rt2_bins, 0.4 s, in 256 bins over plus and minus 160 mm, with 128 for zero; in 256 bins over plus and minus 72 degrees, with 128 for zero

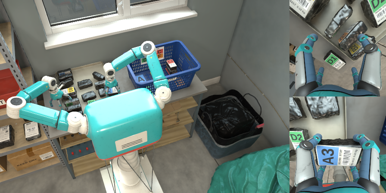R 374 -25 134, 1 0 -100, -79 -62 -1, 100, tips 0 -58 124, 56 0 124, 0 55 123, -55 0 124. L 410 334 130, 0 -12 -99, -6 -99 12, 122, tips 0 67 123, 68 0 123, 0 -68 123, -68 0 123. Base. Camera -848 212 1447, 62 -25 -75, -37 -93 0

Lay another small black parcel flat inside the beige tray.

0 153 84 200 128 128 99 83 128 128 128 128 127 127 129 128 127 129 128 127 159 88 139 122 117 71 8 128 128 128 128 128 128 128 128 128 128 128 128 128 128 128
